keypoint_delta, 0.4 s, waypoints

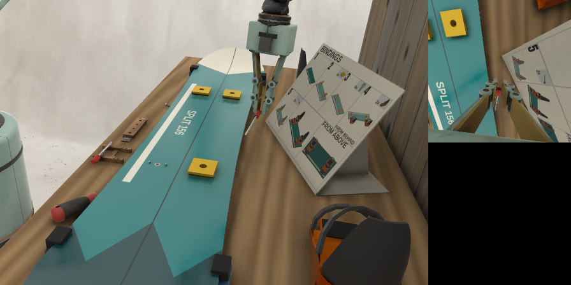R 171 428 1098, -3 100 -6, 91 0 -42, 12. Base. Camera 483, 3 46 89, 100 -7 0

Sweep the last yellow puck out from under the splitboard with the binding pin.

R517479524511500494489500504 B500500500
